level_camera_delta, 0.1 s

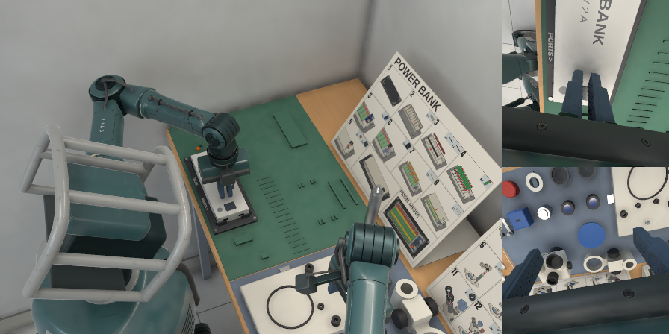R 154 855 415, 0 100 0, -36 0 93, 110. L -71 1069 843, 0 100 0, 96 0 28, 8. Base. Camera 1125, -1 76 65, 100 1 0

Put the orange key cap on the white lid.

R500500500 L480499550500520500526 B500500500
